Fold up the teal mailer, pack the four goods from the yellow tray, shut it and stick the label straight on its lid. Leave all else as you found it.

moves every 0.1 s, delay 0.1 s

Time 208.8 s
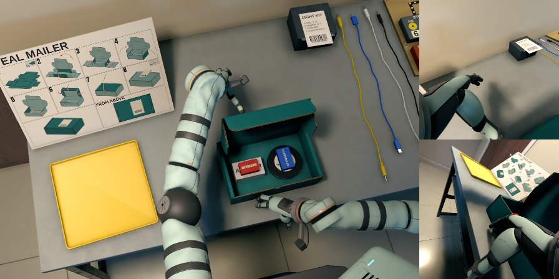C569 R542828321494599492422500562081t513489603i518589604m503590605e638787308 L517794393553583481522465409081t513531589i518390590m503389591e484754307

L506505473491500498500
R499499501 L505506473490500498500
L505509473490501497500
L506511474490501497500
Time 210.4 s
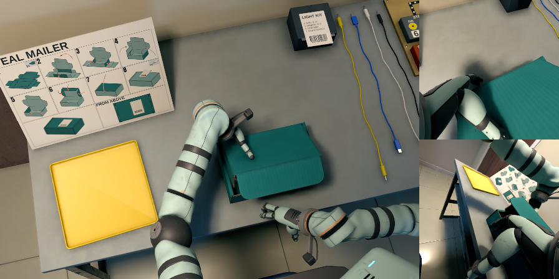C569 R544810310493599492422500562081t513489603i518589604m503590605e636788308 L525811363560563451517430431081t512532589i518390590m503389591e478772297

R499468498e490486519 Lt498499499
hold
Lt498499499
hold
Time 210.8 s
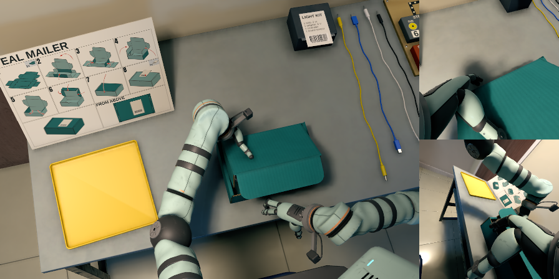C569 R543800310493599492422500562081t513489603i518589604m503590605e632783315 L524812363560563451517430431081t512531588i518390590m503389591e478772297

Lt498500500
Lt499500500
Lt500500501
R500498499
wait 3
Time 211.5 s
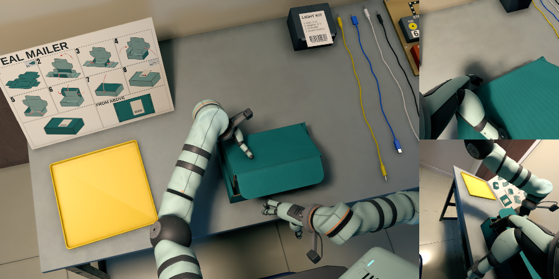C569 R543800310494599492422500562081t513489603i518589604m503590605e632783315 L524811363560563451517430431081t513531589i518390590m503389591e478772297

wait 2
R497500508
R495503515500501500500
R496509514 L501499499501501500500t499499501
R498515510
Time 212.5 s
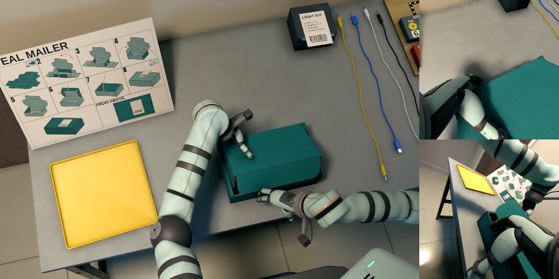C569 R541810321494599491422500562081t513489603i518589604m505588606e634784313 L525812362560563450516430430081t513531589i518390590m503389591e478772297

R497502512m498503500 L501501498502499501500
R498499509m498504499
L501500498502500500500t498499500
R500499503m497510498
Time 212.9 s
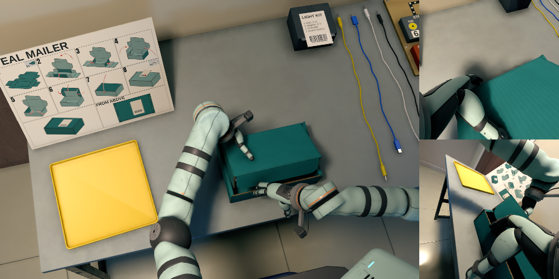C569 R539812325493599492422500562081t513489603i518589604m506583606e633783314 L525812362560564451517431430081t513531589i518390590m503389591e478773296

Rm496511498 Lt497500500
Rm496513497 Lt498500501
Rm495514497
Rm495514497 Lt497499501
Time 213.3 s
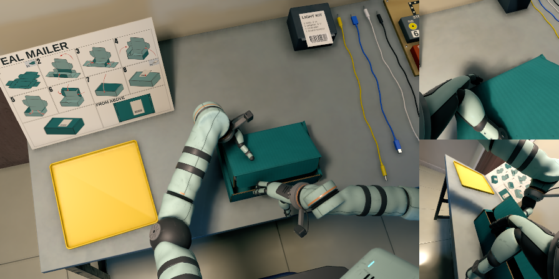C569 R539812326493599492422500562081t513489603i518589604m505585606e633783314 L525812362560564452517431429081t513531589i518390590m503389591e478773296

R500499501m494514497
Rm494514496
Rm494515496
Rm494515496 Lt497500500m500501500
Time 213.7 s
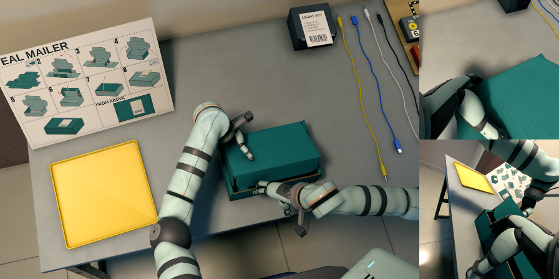C569 R539812326493599492422500562081t513489603i518589604m504587606e633783314 L525812362560564452517431429081t513531589i518390590m503388590e478773296

Rm494514496 Lm500502501
Lm500503501
hold
Rm495513496 L500499499502500501500m500504502
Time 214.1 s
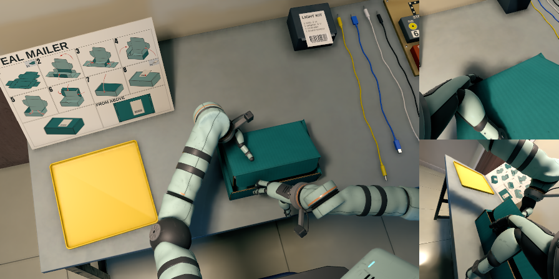C569 R539812326493599492422500562081t513489603i518589604m503589605e633783314 L525812362560564452517432429081t512531589i518390590m504387589e478773296

L500499499504501501500t499500500
R500499501500502500500 L501501498506501501500m500504503
R500499501 L501503496508500501500
L501504495509500502500m499504502
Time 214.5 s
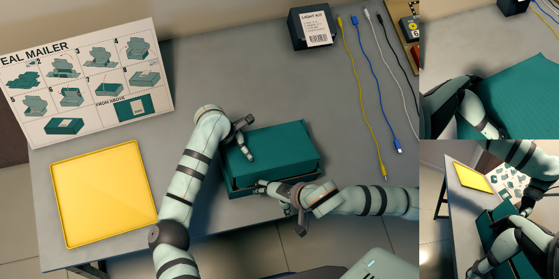C569 R539812326493599492422500563081t513489603i518589604m503591605e633783314 L525813363558568456517436425081t513531589i518390590m504388590e477774295

R500499500m495511497 L502505496509500502500
R501499498m496511497 L501506497510500502500m499504502
R502499494 L501505497511500502500t498499500
R508498490501501500500m497509498 L501505497512500503500
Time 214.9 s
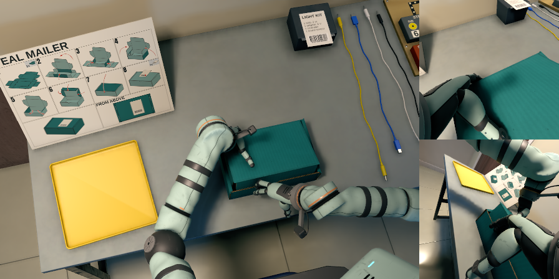C569 R540812325493599492422500563081t513489603i518589604m502594604e634783314 L525815362556575466519448417081t513532589i518390590m503391591e474779290

R517497488t500504501i500497501m499502499 L501504498515500503500
R529498492504504502500t500512501i500490501m503486502 L501502499517500503500m500499499
R540499501509509504500t500517501i500485501m504478502 L500501499517500504500m500497499
R546500507512511506500i500487501m503482502 L501502499516500504500
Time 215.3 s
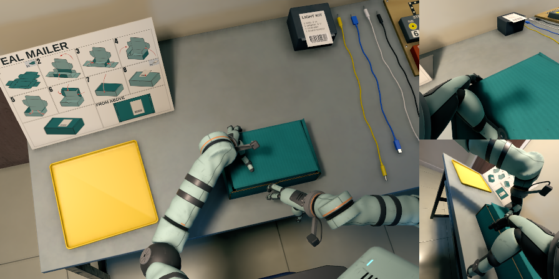C569 R549812323490599497426495566079t513496604i518583605m501592604e641784309 L524817363552584483521468408081t513531588i518390590m503392592e472784284

R547501510513511506500t500512500i500489500m501487501 L501504499515500503500t499499501m500498499
R546502511513511505500t500511500i500489500m500488500 L500507499510500502500
R545502511513511505500t500510500i500490500m500488500 L500510499505500501500
R544501512513511506500t500509500i500490500m500488500e537481462 L500509499t499500501
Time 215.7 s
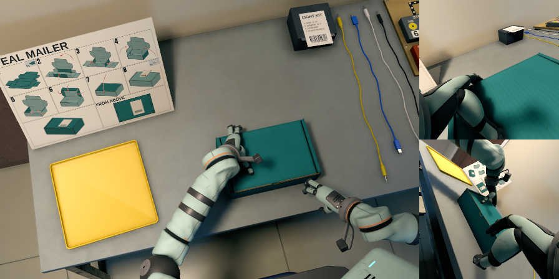C569 R569812328483597518439475575047t513511604i518568606m503573605e663781293 L524819363548587497522485404081t514532588i518390590m503389591e471788278

R543501515512511506500t500503500i500495500m500489500
R540499522512511506500t500502500i500496500m500495500 Lt494499502
R534497529513511506500t500502500m500495500 Lt493498502
R528495535513511506500t500505499i500495499m500499499 Lt492498502
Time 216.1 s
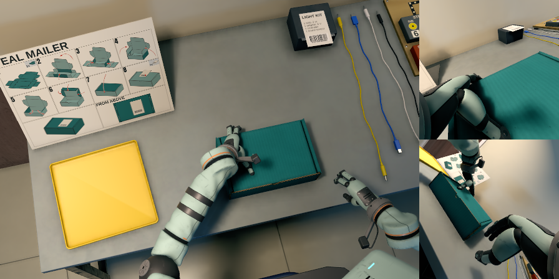C569 R587812337478590539454456577032t513517604i518561606m503562605e676773277 L524820363549587496521483404081t518532588i518390590m503389591e471788278

R523493539513511506500t500499500i500499500m500499500 Lt491498502
R518492541513512506500t500502500i500498500m500499500e489517493 Lt490497502
R515491542512512506500t501509498i500494498m500496499e484521498 Lt490497502
R509493530509508504500t500501500i500502500m500499500e486518499 L502506499504499501500t489497502
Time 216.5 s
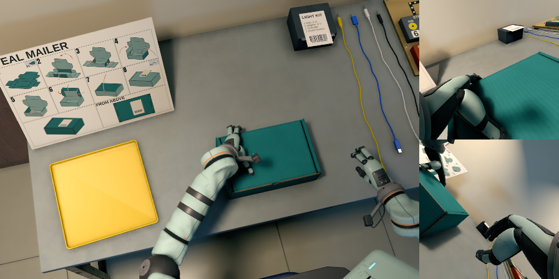C569 R597809355478578558472438573028t513519604i518558605m503560605e675777271 L524820363549587495521483404081t516532588i518390590m503389591e471788278

R503497512504504502500i500503500 L501506499
Lt489497503
hold
L501506499t488496503
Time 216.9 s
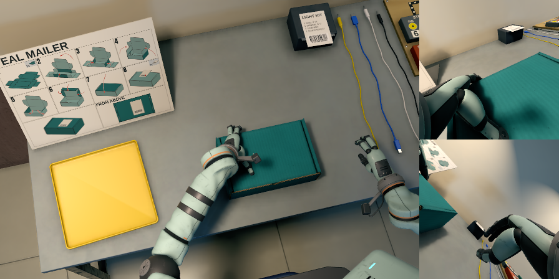C569 R599808360479574564477433571027t513520604i518560605m503559605e671782271 L524820363550587495521483404081t515532588i518390590m503389591e471788278

hold
Lt488496503
R498498501 Lt487496503
hold
Lt487495503
hold
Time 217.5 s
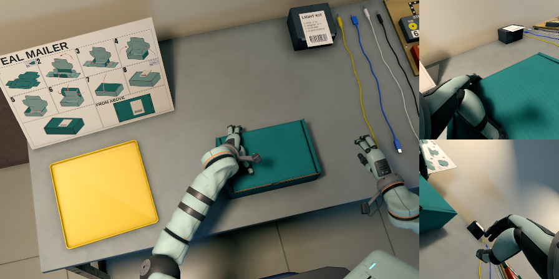C569 R598808360480574564478433571027t513520604i518560605m503560605e671782271 L525820363550587495521483404081t514532588i518390590m503389591e471788278

Lt487495503
L500500499
L500479500
L499463501504502501500t488495503
L498466501504508501500t501500500
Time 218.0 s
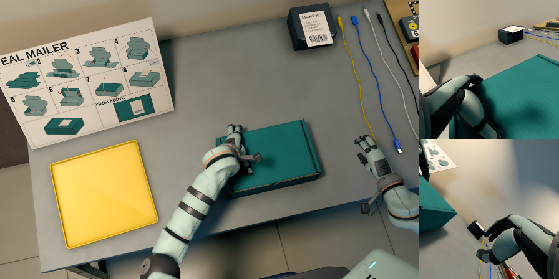C569 R598808361480574563478433571027t513520604i518560605m503560605e671782271 L525816363549587496522484404081t506529590i518390590m503389591e471787279

L498480500504515501500t509503498
L497488501503518501500t511504498
L495491502503518502500
L495493502503518502500
